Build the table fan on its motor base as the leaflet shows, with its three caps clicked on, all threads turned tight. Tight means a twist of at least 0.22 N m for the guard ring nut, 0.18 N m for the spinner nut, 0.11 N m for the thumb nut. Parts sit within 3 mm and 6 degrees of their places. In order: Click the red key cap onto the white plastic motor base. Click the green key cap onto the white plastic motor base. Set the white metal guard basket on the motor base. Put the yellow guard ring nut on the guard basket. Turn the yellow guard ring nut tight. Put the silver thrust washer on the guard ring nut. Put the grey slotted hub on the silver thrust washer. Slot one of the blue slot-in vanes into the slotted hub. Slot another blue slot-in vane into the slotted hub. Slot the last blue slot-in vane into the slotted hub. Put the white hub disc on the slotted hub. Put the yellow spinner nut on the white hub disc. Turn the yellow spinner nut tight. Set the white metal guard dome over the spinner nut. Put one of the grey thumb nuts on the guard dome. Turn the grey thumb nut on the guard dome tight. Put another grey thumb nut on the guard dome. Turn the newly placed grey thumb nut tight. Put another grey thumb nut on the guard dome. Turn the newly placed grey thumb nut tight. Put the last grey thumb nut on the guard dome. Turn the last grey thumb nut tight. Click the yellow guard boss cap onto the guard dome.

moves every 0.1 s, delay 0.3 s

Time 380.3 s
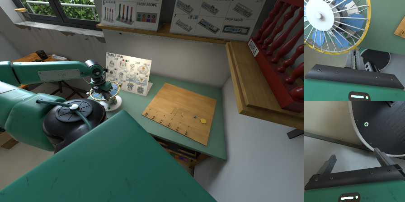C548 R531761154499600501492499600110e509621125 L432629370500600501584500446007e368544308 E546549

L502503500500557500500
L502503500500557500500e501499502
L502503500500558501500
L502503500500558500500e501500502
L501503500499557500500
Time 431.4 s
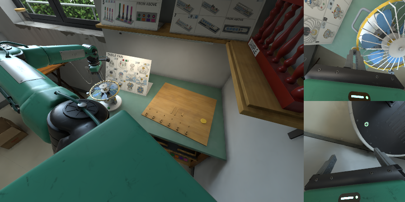C548 R532760153499600501492499600110e510621124 L408629420499600501482501402008e381546334 E546549

L501502499500557501500
L501502499500557500500e499503499
L501502499499557500500
L501502499500553501500
L501502499500533501500
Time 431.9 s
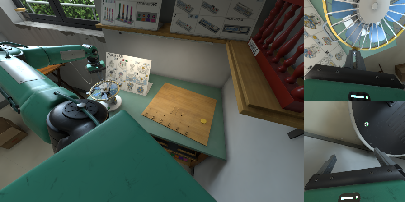C548 R531760153499600501492499600110e509620124 L408629420500600502406501466009e380546334 E546549

L501502500500513500500
hold
hold
L501499500
L501496500500496500500
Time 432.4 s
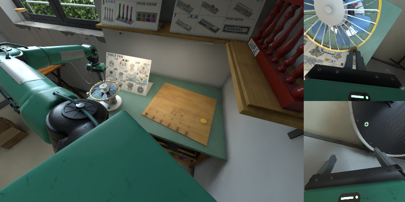C548 R531760153499600501492499600110e509621124 L408629420500600502401500516009e380547334 E546549

L501496500500477500500e499503499
L501497499500456500500
L501498499500446500500
L500498499500445500500
L501499500500445500500e501499501
L501499499500444500500
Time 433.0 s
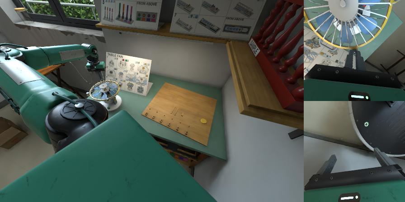C548 R532760153499600501492499600110e510620124 L408628419500600501404500472009e381546333 E546549

L501499499500444500500
L501499499501444500500e500502501
L501499500501444499500
L501499500500445499500
L500499499500445500500
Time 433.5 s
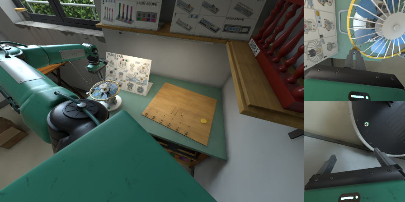C548 R532760153499600501492499600110e510620124 L408628419499600500476500403009e381546334 E546549

L501499499500444500500
L501499499500444500500e500501500
L501499499500445500500
L501499500501444500500
L501499500500444500500
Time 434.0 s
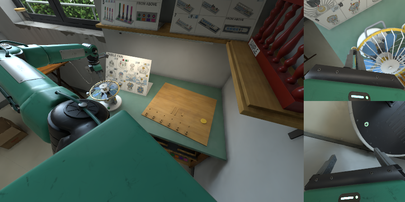C548 R531760153499600501492499600110e510620124 L408628419499600500572500430009e381545334 E546549

L501499499500444500500e500501500
L501499499500445500500
L501499500500445500500
L501499500500445500500
L501499499500444500500
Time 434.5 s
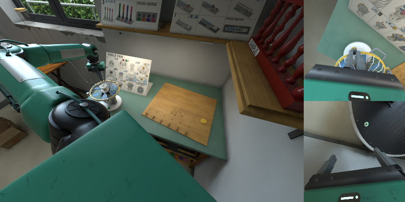C548 R531760153499600501492499600110e510621124 L408628419500600500596500527009e381545334 E546549

L501499499500444500500e499500498
L501498500501444500500
L501499500501444500500
L500499499500445499500
L501499499500445499500e500500500
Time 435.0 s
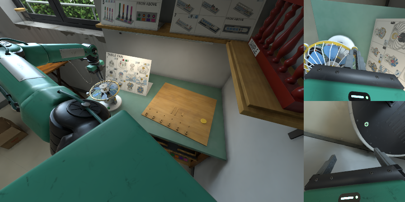C548 R532760153499600501492499600110e510621124 L408628419501600500525500597009e381543334 E546549

L500498500500444500500
L501499500500448500500
L501502499500468500500
L501505499500492500500
L501504499500521500500
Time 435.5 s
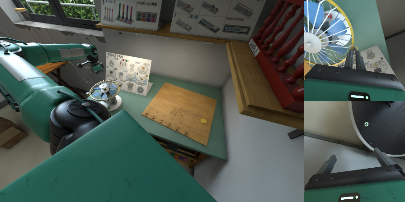C548 R532760153499600501492499600110e510621124 L408628419500600501430499571009e382542335 E546549

L500501499500544500500e499505500
L500502500499555500500
L500502500500557501500
L500502500500557501500
L501502500500558501500e500504501
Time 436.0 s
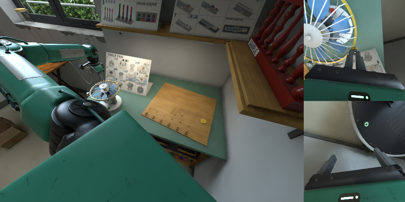C548 R531761153499600501492499600110e509621124 L408629419501600501448500586009e382543335 E546549

L501502500500557500500
L501502500500557500500
L501502500500557501500e500504501
L501502500500558501500
L501502500500558500500
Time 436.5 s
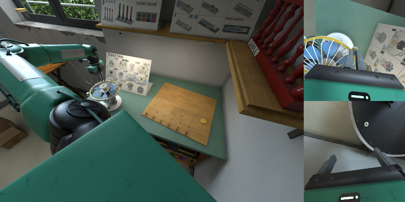C548 R531761153499600501492499600110e509621124 L408629419501600500548500588009e382544335 E546549

L501502500500557500500
L501502500500557500500e499504499
L502502500500557500500
L502502500500557500500
L502502500500557501500
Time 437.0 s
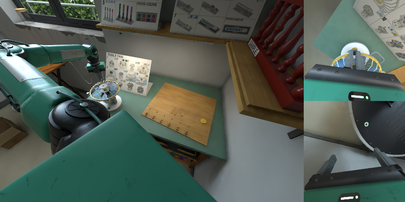C548 R531761153499600501492499600110e509621124 L408629419500600500600500502009e381545335 E546549

L502502499500558501500e500503501
L502502499500557500500
L502502499500557500500
L502502499499557501500
L502502499499557501500e500504501
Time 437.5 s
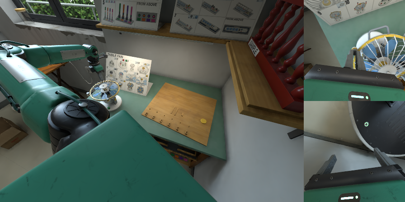C548 R531761153499600501492499600110e510621124 L408629419499600501551501414008e381546334 E546549

L502502499499557500500
L502502499500558500500
L501501498500554500500
L501498498499534500500e499503499
L501495499499513501515
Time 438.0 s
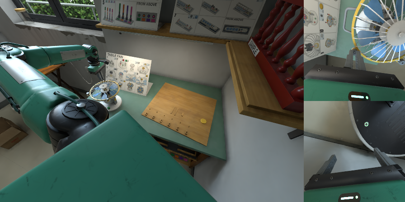C548 R531761153499600501492499600110e510621124 L408629420499600501451501413008e381546334 E546549

L501494500
hold
hold
hold
hold
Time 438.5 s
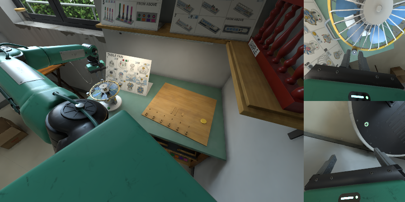C548 R532761153499600501492499600110e510621124 L408628419499600501420500440023e381547333 E546549

L500500500500494500500
L500500500500487500500
L499500501501480500500
L498501501501477500500
L498502501500482500500
L500502500500490500500
